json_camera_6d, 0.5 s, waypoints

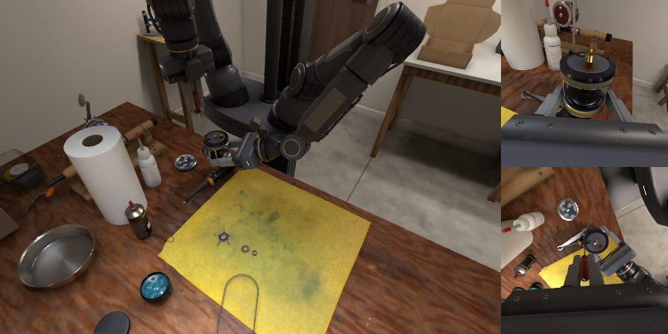R -133 -157 678, 7 74 67, 84 -41 36, 11. L -87 -38 799, -90 8 42, 27 -66 70, 69. Base. Camera 594, 0 -73 -69
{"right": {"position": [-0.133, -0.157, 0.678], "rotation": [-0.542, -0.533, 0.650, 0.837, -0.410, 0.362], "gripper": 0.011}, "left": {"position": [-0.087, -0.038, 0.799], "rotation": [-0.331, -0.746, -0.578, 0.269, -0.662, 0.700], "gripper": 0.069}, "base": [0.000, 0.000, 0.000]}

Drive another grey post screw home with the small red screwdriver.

{"right": {"position": [-0.129, -0.156, 0.680], "rotation": [0.589, -0.576, 0.567, 0.805, 0.353, -0.477], "gripper": 0.000}, "left": {"position": [-0.088, -0.039, 0.798], "rotation": [-0.324, -0.748, -0.580, 0.269, -0.660, 0.701], "gripper": 0.059}, "base": [0.000, 0.000, 0.000]}
